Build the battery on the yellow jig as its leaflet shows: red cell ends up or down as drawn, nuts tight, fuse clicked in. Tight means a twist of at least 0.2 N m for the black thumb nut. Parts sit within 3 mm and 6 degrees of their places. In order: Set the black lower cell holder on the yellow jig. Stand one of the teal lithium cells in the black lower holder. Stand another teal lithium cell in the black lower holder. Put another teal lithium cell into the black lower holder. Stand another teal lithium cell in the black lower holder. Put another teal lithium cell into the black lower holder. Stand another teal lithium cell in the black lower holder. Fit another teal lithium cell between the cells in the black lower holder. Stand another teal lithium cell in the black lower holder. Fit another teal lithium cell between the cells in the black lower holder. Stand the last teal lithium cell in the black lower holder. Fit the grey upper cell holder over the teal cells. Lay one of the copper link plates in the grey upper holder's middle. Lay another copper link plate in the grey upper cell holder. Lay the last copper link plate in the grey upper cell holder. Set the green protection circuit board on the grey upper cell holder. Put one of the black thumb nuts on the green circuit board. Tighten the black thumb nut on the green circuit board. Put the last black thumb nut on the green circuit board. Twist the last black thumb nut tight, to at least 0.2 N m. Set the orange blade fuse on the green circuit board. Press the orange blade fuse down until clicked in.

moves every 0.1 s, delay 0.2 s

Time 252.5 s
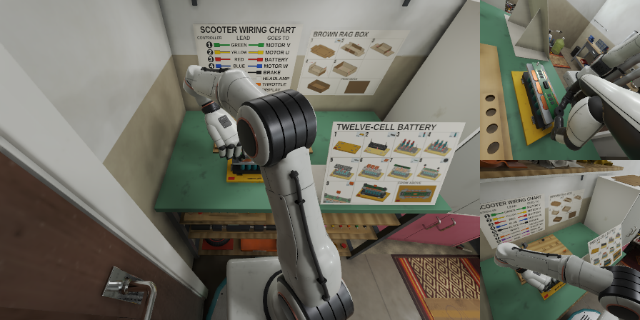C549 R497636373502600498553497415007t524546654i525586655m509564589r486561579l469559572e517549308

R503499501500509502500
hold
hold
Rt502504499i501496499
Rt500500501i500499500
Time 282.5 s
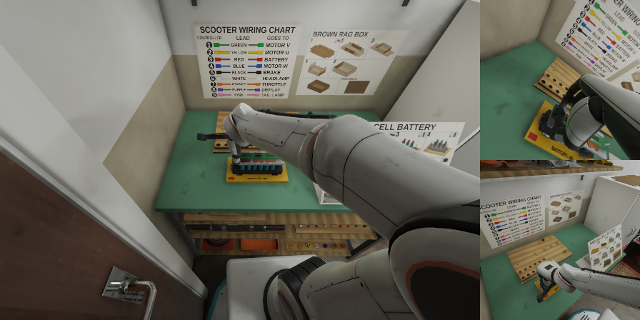C549 R499636374499600502508498600009t526546654i525587656m509564589r486561580l469560572e542531254

R501500499500535499500
R500500499500542500500
R500500499499547500500
R500500499499549499500
R499500500499551499500
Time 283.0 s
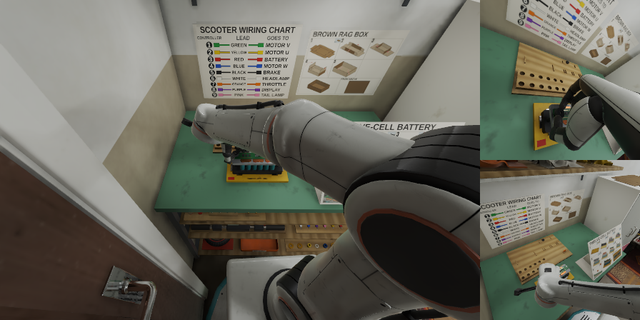C549 R499636374500600503568498573009t526545654i525586656m509564589r486561580l469560572e533532269

R499500500498551500500
R499500500498552500500
R499500500498552500500
R499500500498552501500
R499500500499552501500
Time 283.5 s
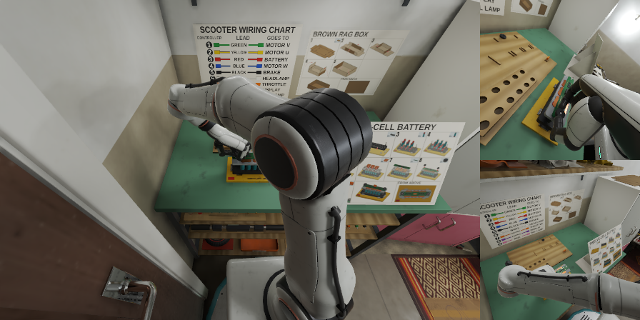C549 R498636374503600502599498484009t525545654i525586656m509564589r486561580l469560572e517541294

R499500501499551501500
R499500501499552501500
R500500501499543502500
R500499500499523502500
hold
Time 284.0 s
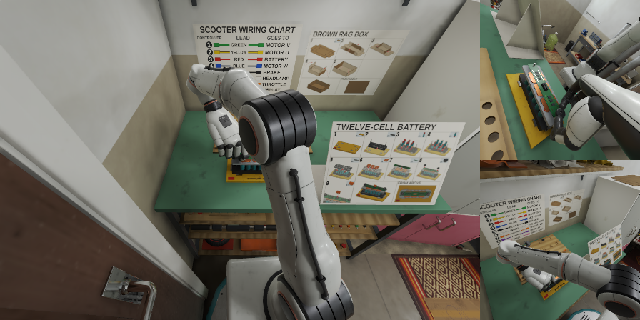C549 R498636374503600499542498409009t524545654i525586656m509564589r486561580l469560572e518550310

hold
Rt500508497i502492496
Rt500503499i501496499
Rt500499500i499500500
Ri499501500
Rt500498500i500501500
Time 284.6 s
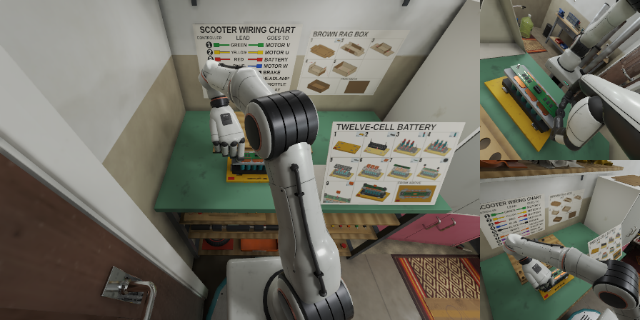C549 R498636374502600498531498405011t525544654i525588657m509564589r486561580l469560572e519550311

Rt500498500i500502500
Rt500496500i500503499
Rt500498500
Ri500502500m500499502r500499501l500499501
Rm500499507r500496504l501498505
R501499499500499500500m500497510r500496506l500498504
R501498499500482501500m500498510r500498508l501498507
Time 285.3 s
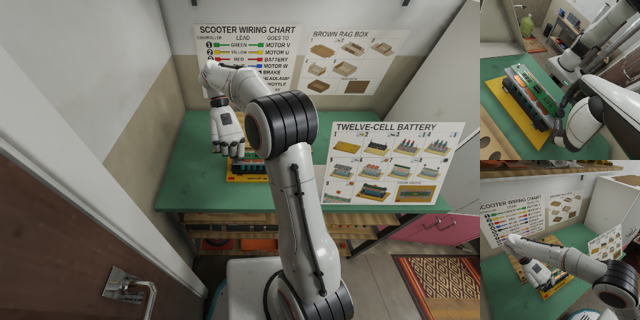C549 R497636374501600498531498405016t524541654i525592656m509564590r486560580l468559573e519550311

R502497498501462501500m500500508
R501497497501451500500m500501505r500500503l501500504
R502498498500448499500m500500503r500500503l500500502
R502499499500447499500r500500503l500500502
R502498499501448499500r500500503l500500502
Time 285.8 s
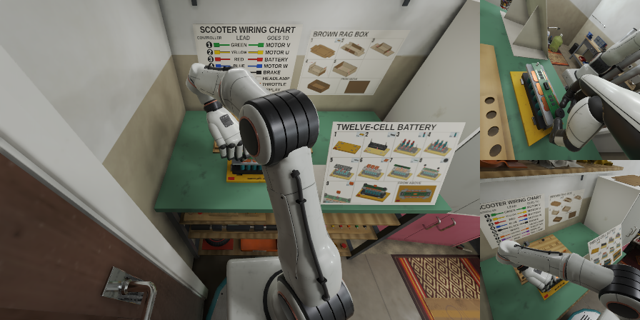C549 R498636374501600499578499437015t524541654i525592657m509562604r486557589l469556581e516545301

R502497498501448500500r500500503l501500502
R503498498501447500500
R503498499501447500500l501499501
R502498499501448500500
R502498499501450501500
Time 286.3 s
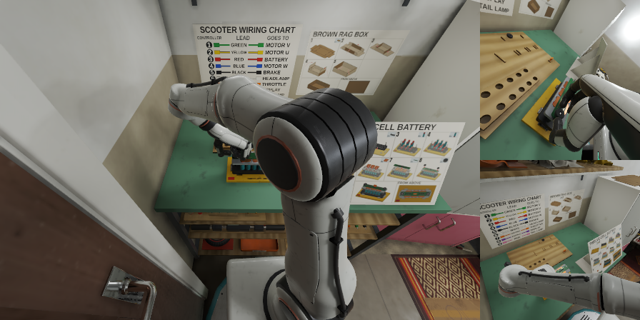C549 R498636374502600500595499531015t524541654i525592657m509561605r486557594l470556584e526534278

R503499499502452501500
R503498499502456501500
R502498499501463501500
R501499500501467502500
R501499500501471502500
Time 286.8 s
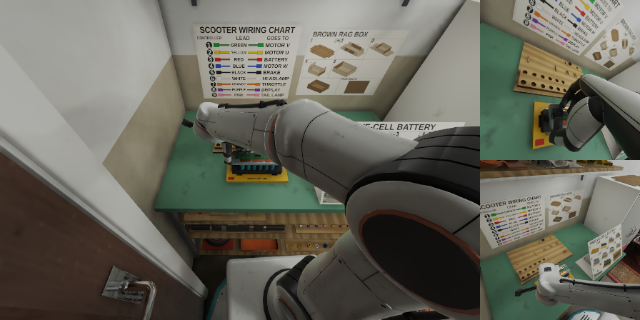C549 R499635374501600501537499593015t524541654i525592657m509561605r486557594l470555585e540531258

R502498500501477501500
R502498500501482501500
R501499500501483502500
R501499500501484502500
R501499501501484501500
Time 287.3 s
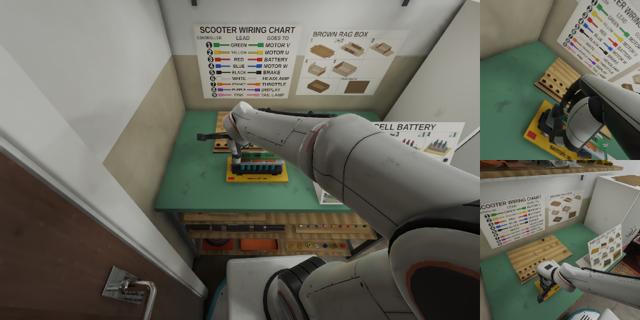C549 R499635374500600501491499600015t524541654i525592657m509561605r486557594l470555585e542532252

R501499501500484501500
R501499500500484501500
R500499500500484501500i499500500
R500499500500484501500
R501499500500484501500
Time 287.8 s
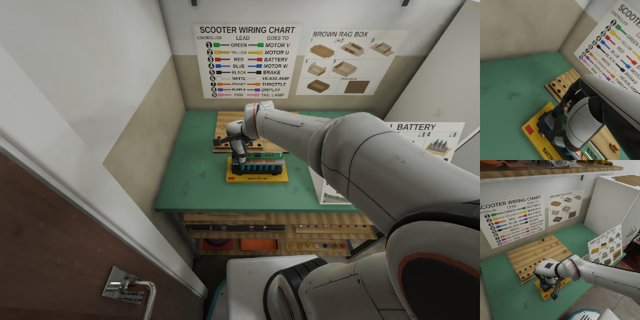C549 R499635374500600502462498592015t524541654i525593657m509561605r486557594l470555585e541531252

R501499500500483501500
R500499501500483501500
R500500501500481501500
R500499500500476501500
R501499500499472501500
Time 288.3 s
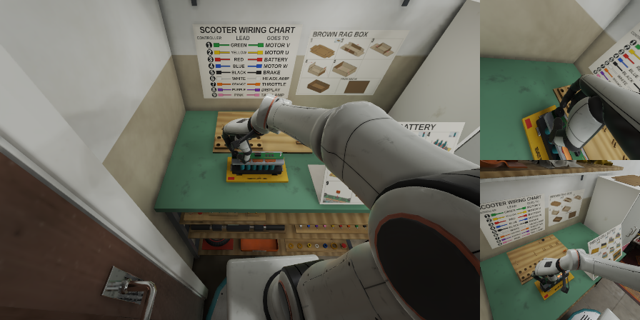C549 R499635375499600502435498576015t524541654i524593657m509561605r486557594l470555585e539531258

R501499501499470501500
R500500501499464501500
R500501500499458500500
R500501500499454500500
R500501500498450500500
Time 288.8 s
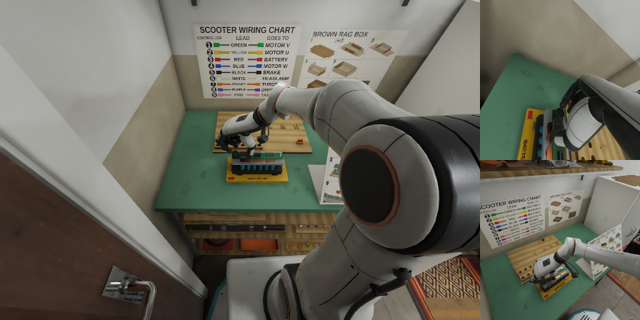C549 R498635375498600502404498526015t524541654i524593657m509561605r486557594l470555585e538533277

R500502500497449500500
R500503500497449499500
R499503500498463499500
R500501500498485499500
hold
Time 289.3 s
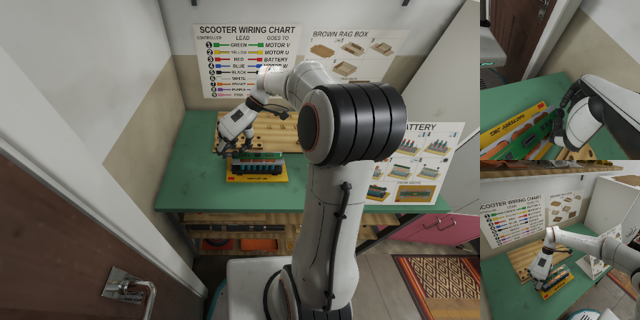C549 R498636375497600500421498439015t524541654i524593657m509561605r486557594l470555585e534542302

hold
R501500499t500501501i500498500
Rt500505501i501495500
Rt500505500i501495500
Ri500498500
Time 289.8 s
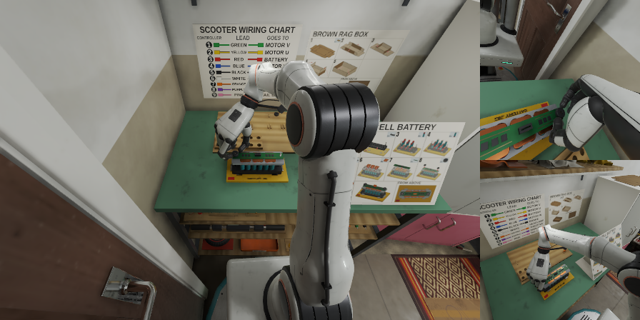C549 R498636375498600498425498434014t525541655i524592657m509561605r486557594l470555585e533543303

Ri500500499
Rt500500499i500496498r500500499
Rt500504498i501492497m500500496r500500496l500501497
Rt501507496i502488495m500500495l501500496
Rm500500495r500500496l501501496
R502499499500515499500t501509497i502489496m500500495r500500496l501501496
R502499499500536499500m500500496r500500496
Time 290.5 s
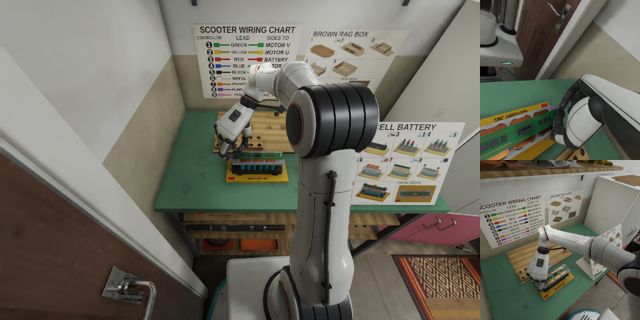C549 R498636375498600498425498434007t525546654i525587656m509561601r486557590l470556581e533543303

R503498499500549500500m500500496r500501496l500501497
R504498499501552501500m500500496r500501496l500501497
R504499499502551501500m500500496r499501496l500501497
R504499498502549500500m500501496r499501496l500501497
R503499498502544500500
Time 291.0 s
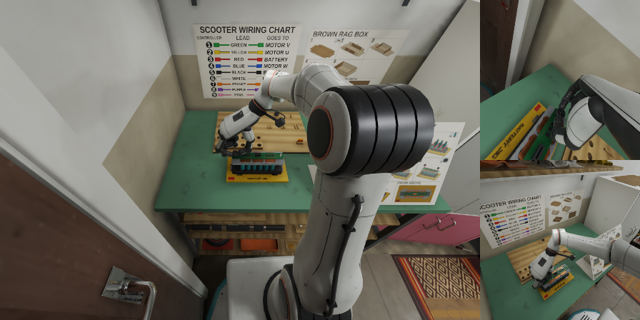C549 R498636375499600497400499501007t524546654i525587657m509562593r487558584l470558576e538534282

R503499498502537500500m500502498r500502498l500501498
R503499498502531500500
R503500498502528500500
R503500498502524499500r499502499
R502500498502520499500
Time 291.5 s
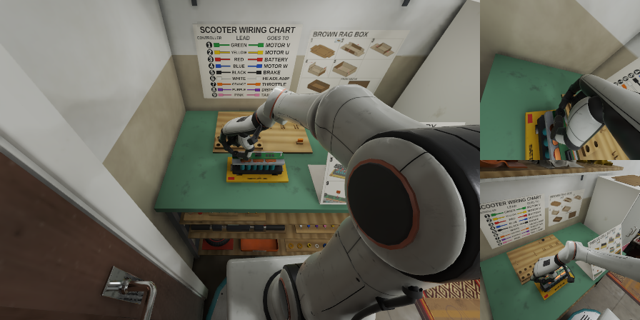C549 R499636375498600499426499567008t524546654i525587657m509564590r486559580l469559573e539531261

R502500498501517499500
R503500498501517500500
R503500498501517500500
R502500498501516499500
R502501498500516499500
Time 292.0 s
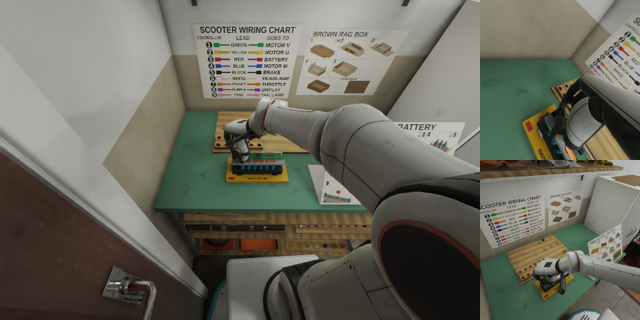C549 R499636374498600501454498589008t525546654i525587657m509564590r485561580l469560572e541531253

R502501498500516500500
R502500498500516499500
R502500498501516499500
R502501499501516499500
R503501499500516500500
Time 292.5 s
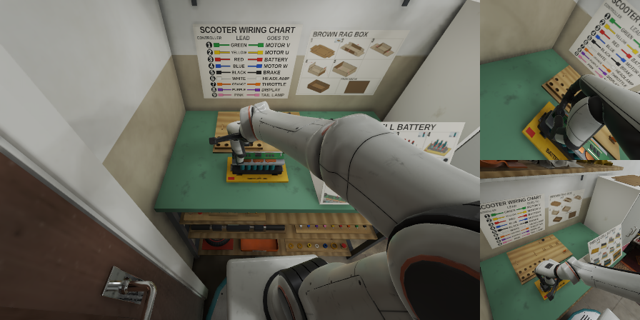C549 R499636374499600501482499598008t525546654i525587657m509564590r485561580l469560572e542531251

R502500499500518500500
R502500498500523499500
R502500499500528499500
R501500499500530499500
R501500499500534499500
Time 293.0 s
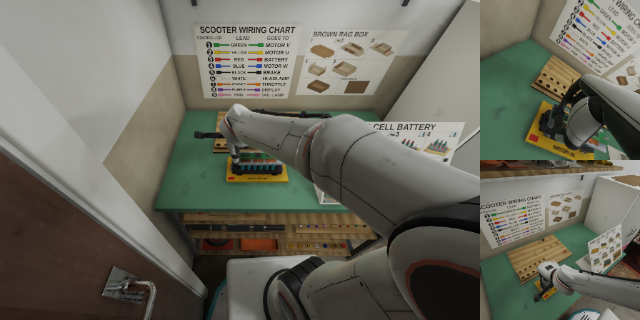C549 R499636374499600502519498598008t525546654i525587657m509564590r485561580l469560572e542531255

R500500499500541499500
R500500499499547499500
R499500500499550499500
R499501500499552499500
R499501500498551500500
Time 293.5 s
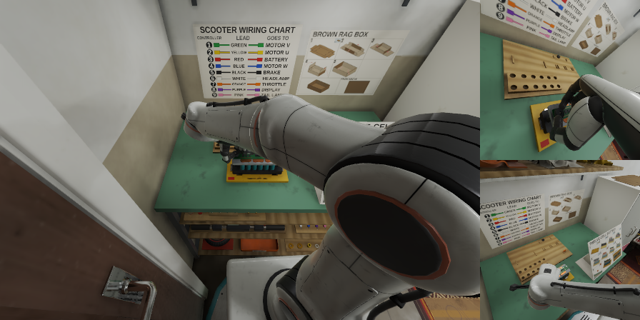C549 R499635374501600503581498558008t525545654i525586657m509564590r485561580l469560572e529533274

R499501500498552500500
R499501500498551500500
R499501501498550501500
R499501501499552501500
R499501501499552501500
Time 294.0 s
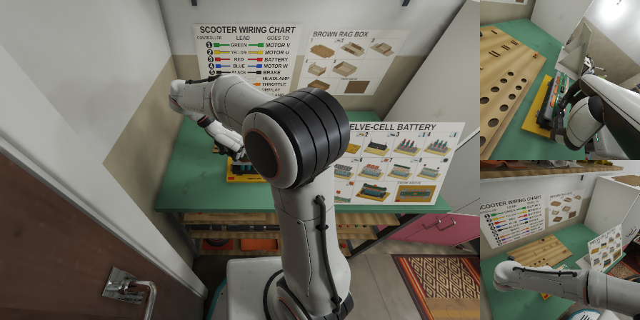C549 R498636373503600501594498465008t524545654i525586657m509564590r485561580l469560572e516543298

R499500501499551501500
R500500501499539502500
R501500501499519502500
hold
hold
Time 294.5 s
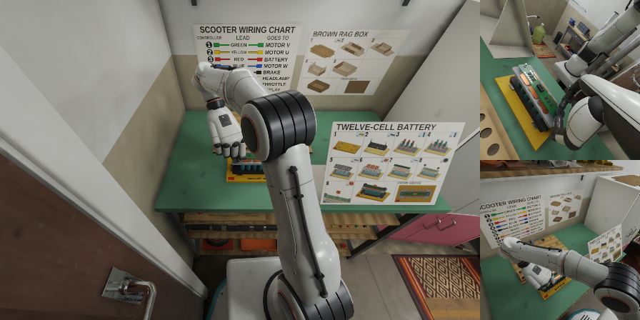C549 R498636374503600499536498407008t524545654i525586657m509564590r485561580l469560572e518550311

Rt502507498i501493497
Rt500502499i500497499
Rt500499500i500501500
Rt500499500
Rt500498500i500501500
Rt500497500i500502500
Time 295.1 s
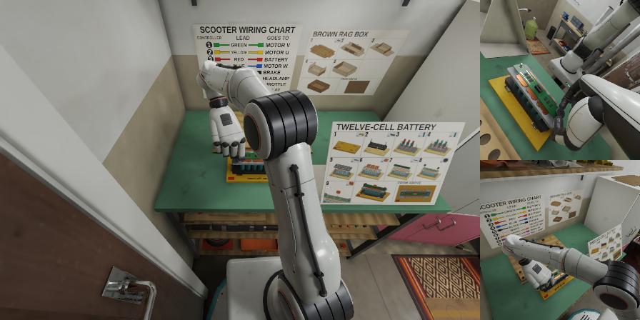C549 R498636374502600498536498407011t524544654i525588657m509564590r485561580l469560572e518550311

Rt500495500i500504499
Rt500498500
Ri499503500m500499504r500499502l500499502
Rm500499508r501498506l499500504
R501499499500497500500m500500508r501499504l500498505
R501498498500479500500m499500509r500498508l502497508
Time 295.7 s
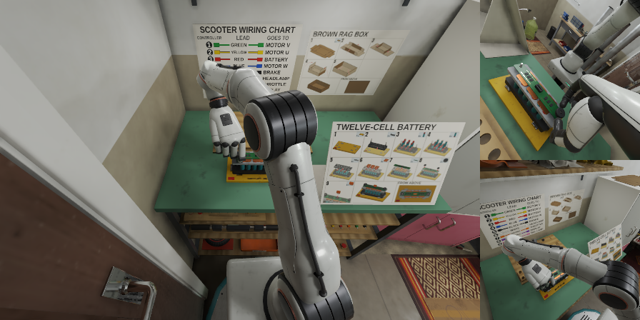C549 R498636374502600498536498407016t524540654i524593656m509563592r486560581l469559574e518550311

R501497498500459501500m499499507r500498507
R501497498501450500500i500499500m500499506r500499507l501500502
R502497498501448500500i500499500m500500503r500500503l500500502
R502498498500448499500r500500502
R503498499501448499500
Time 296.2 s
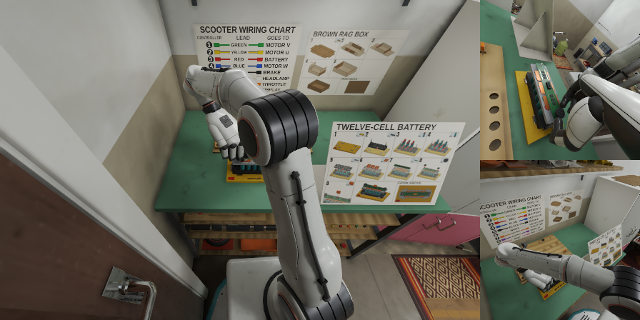C549 R498636374501600499582498443015t524541654i524593657m509562604r486557592l470556582e516544299

R502498499501447500500l501499502
R503497498501448500500
R502498499501449500500
R502498499501448500500
R502498499501450501500
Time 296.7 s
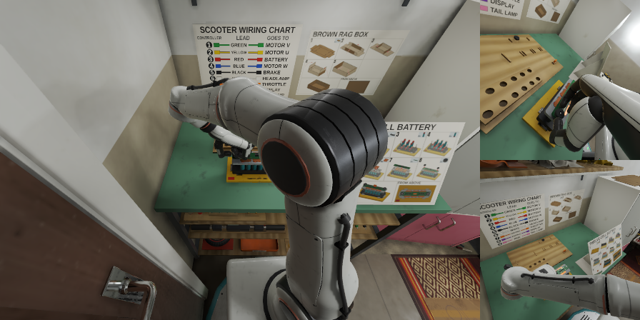C549 R499636374502600500593498537015t524541654i524593657m509562605r486557594l470555585e527533276

R503498499501453501500
R503498499502459501500
R502498499502466502500
R501499499501470502500
R501499500501473501500
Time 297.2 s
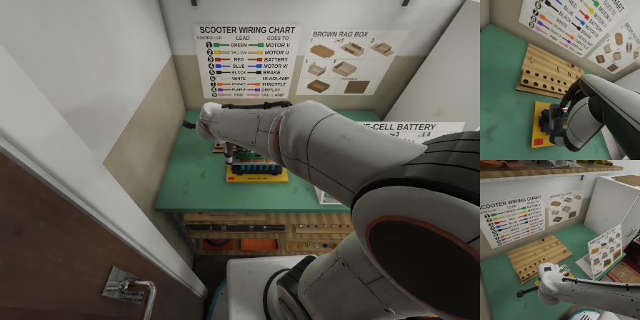C549 R499635374501600501532499595015t524541654i524593657m509562605r486557594l470555585e541531257

R502498501501478501500
R502498501501483502500
R501499500500484502500
R501499500500484501500
R501499500501484501500
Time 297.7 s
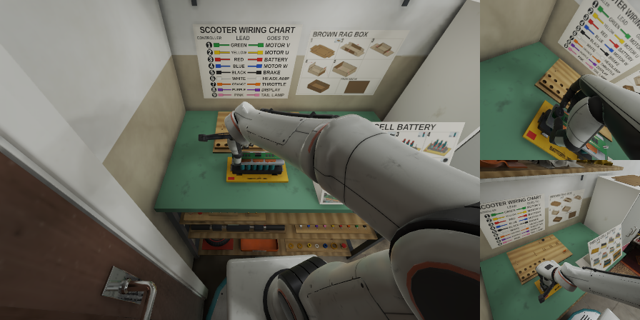C549 R499635374500600501490499599015t524541654i524593657m509562605r486557594l470555585e542532252

R501499500501484501500
R501499500500484501500
R500499501500484501500
R500499501500484501500
R501499501500483501500
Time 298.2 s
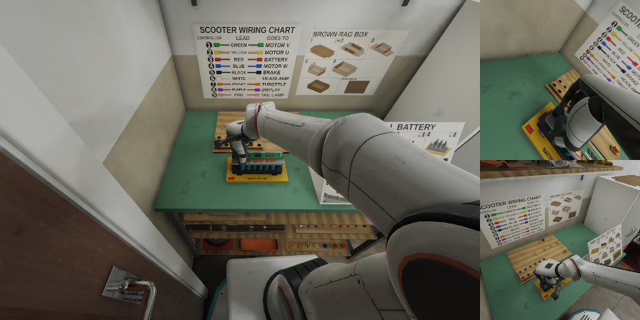C549 R499635374500600502460498592015t524541654i524593657m509562605r486557594l470555585e541531253

R501498500500483502500
R500499500499484502500
R500499501499480501500
R500499501500474501500
R500499501500471501500
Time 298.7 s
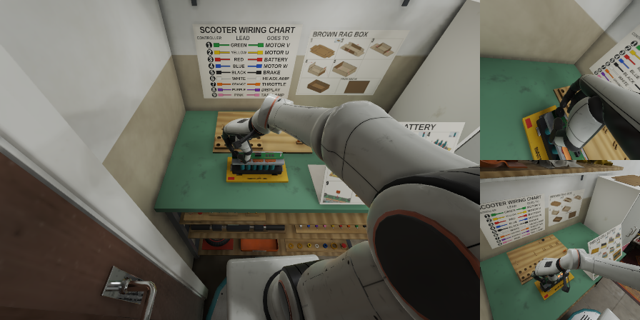C549 R499635374499600501433498574015t524541654i524593657m509562605r486557594l470555585e539531260

R500500501499467501500
R500500500499461501500
R500500500499456501500
R500500501499451500500
R500501501498449499500
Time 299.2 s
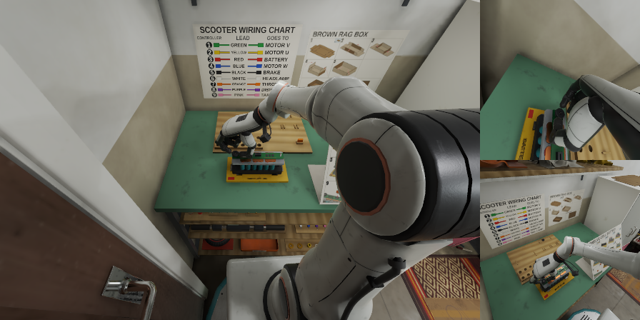C549 R498635375498600501402498519015t524541654i524593657m509562605r486557594l470555585e538533280

R500502500497449499500
R499503499497454499500
R499502499497472499500
hold
R502500499498499499500
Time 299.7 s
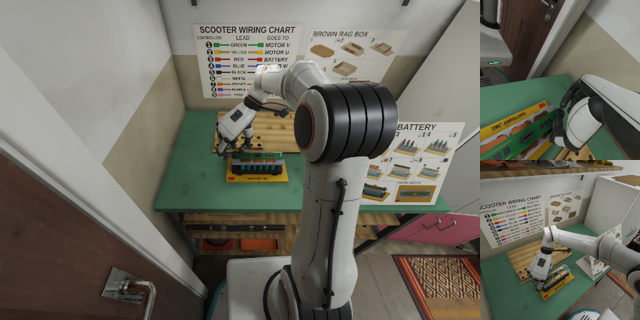C549 R498636375498600500423498436015t524541654i524593657m509562605r486557594l470555585e534542302

hold
hold
Rt501503501i501496500
Rt500508501i501491500
Rt501500500i500499499
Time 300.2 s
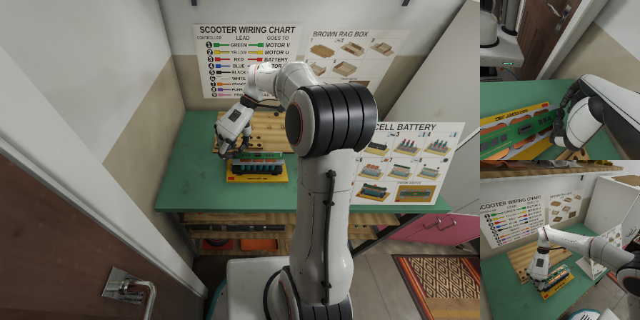C549 R498636375499600498425498434015t524541654i524593657m509562605r486557594l470555585e533543304

Rt501504498i501496497m500500498r499500498l500501498
Rt501511495i502489494m500500495r500500496l501500496
Rt502518492i503483492r500500496l501500496
R501498499501504500500m500500495r500500496l501501496
R501498500501519500500t502517493i503483492m500500496r500500496l501501496
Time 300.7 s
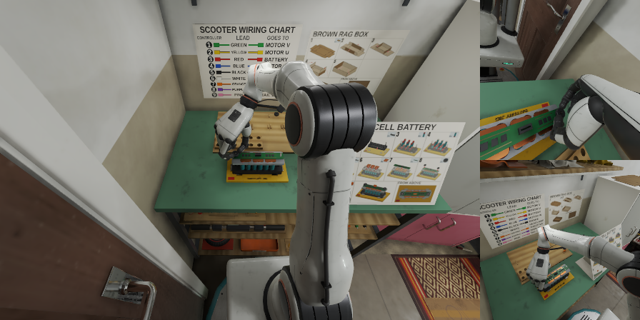C549 R498636375499600498425498434007t525546654i525587655m509562601r486557590l470555581e533543304

R501497500501534501500m500500496r500501496
R502497499501540501500m500500496r500501496l500501497
R502497499501541501500t501517492m500500496r499501496l500501497
R502497499502541500500m500500496r499501496l500501497
R502498499502540500500m500501496l500501497
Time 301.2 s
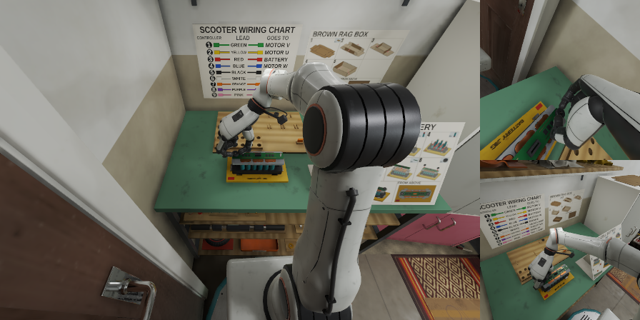C549 R498636375498600498401498486007t525546654i526587656m509562594r486558584l470557576e537536289

R502498499502540500500r500502498
R502498499502539500500m500502498r500502498l500501498
R502498499502536500500
R502498499502532499500r499502499
R502498499502528499500
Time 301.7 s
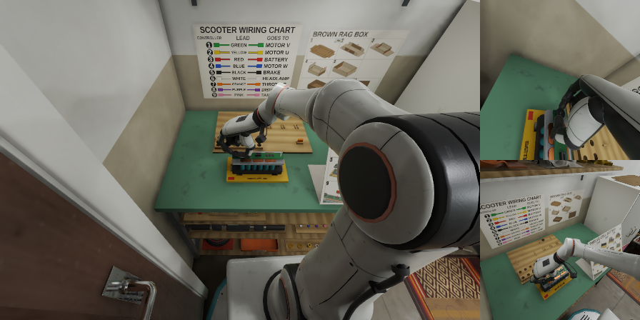C549 R499636375498600500417498555008t524547654i526587656m509564589r486560580l469559572e539531266

R502499499501523499500
R502499499501520499500
R502499499501519499500
R502499499501519499500
R503499499501517499500
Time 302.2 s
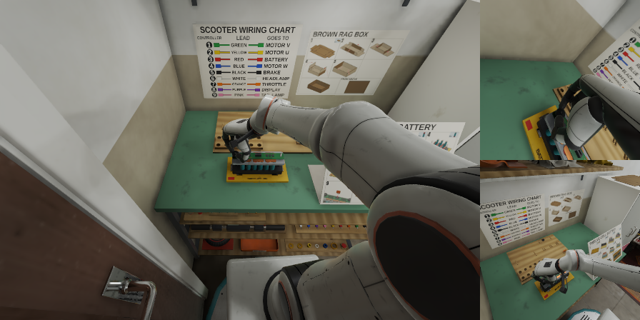C549 R499636375499600501448498586008t522547654i526587656m509564589r485561580l469559572e540531255

R503499499501516499500
R502499499500516499500t506517492
R502499499500517500500
R502499500500517500500
R502499500500517499500
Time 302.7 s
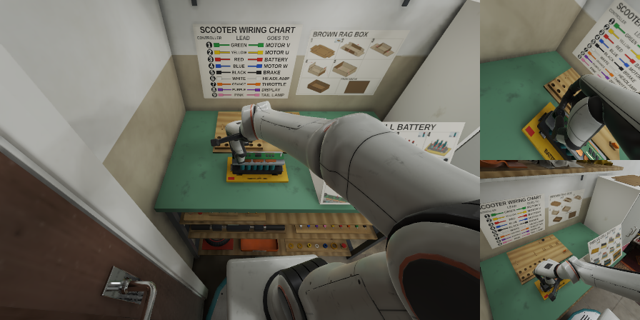C549 R499635374499600502477498597007t522547654i526587656m509564589r485561580l469559572e542531252

R502500499500518499500
R501500499500521499500
R501500499500525499500
R500500500500528499500
R500500500500528499500
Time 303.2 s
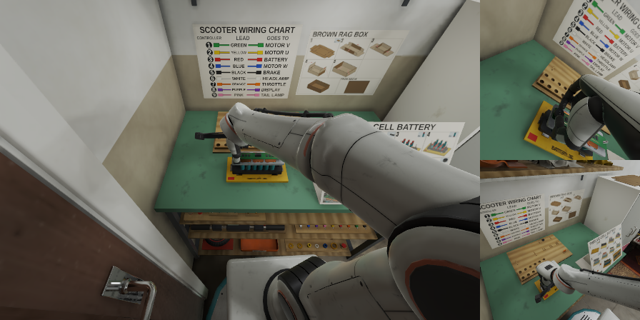C549 R499635374500600502513498599007t522547654i526587656m509564589r485561580l469559572e542531254

R500500500500520499500
hold
Rt508518491
hold
hold
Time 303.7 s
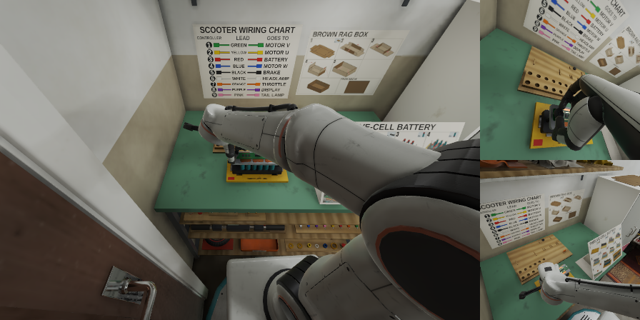C549 R499635374501600502540498592007t521546654i526586655m509564589r485561580l469559572e539531259

Rt508516493i502487494
Rt503507498i500494498
Rt500499500i500500501
Ri500501500
Rt500498500i500502500
Rt501498500i500503500
Rt501496500i500504500
Ri500504500
Ri500501500m500499502r500499501l500499501
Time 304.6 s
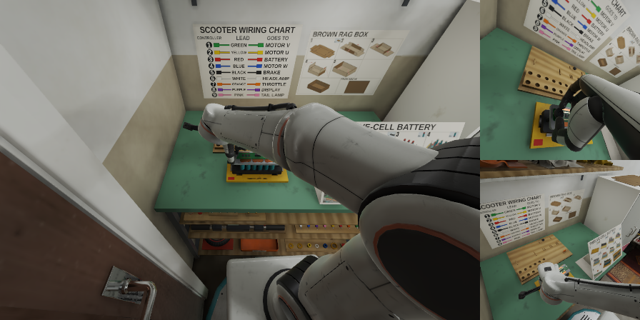C549 R499635374501600502540498591012t521543655i526589656m509564589r485561580l469559572e539531260

Rt501499500i499501501m500499507r501497504l500498505
Rt502500500m500497510r501496506
Rm500498510r501498508l501498508
Rm500500508r500499506l501500505
Rt501500500m500501505r500499504l500501504
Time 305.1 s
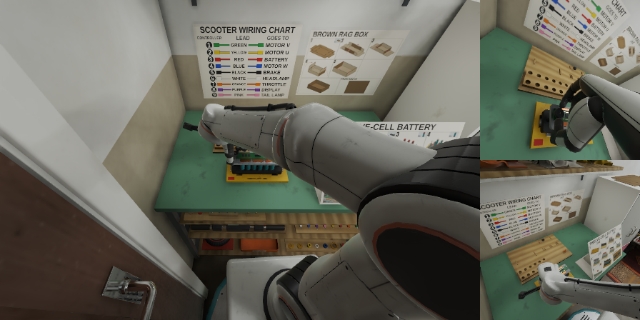C549 R499635374501600502540498591015t523541655i525592656m509562598r486557585l469557577e539531260

Rr499500503l501500502
Rm500500502r499500503l501499503
R501499499500490500500
R501498499501476500500r500501502
R501498499501470501500
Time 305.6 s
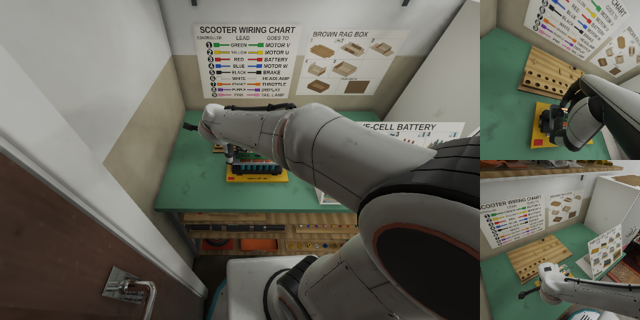C549 R499635374501600502539498592015t524541655i525592656m509562605r486556592l470556584e540531259

R501498499501473501500
R501498500501479501500
R501498500500483501500
R501500500500484501500
R501499500500484501500
